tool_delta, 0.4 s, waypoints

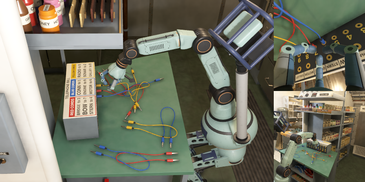R -135 1013 1213, -47 88 -6, -69 -41 -59, 18, tips 0 -17 133, 14 8 132, -15 9 132. Base. Camera 1112, 1 65 76, 100 -2 0

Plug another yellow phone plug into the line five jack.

R503498499500503496507t500495500i505503500m496502500 B500500500
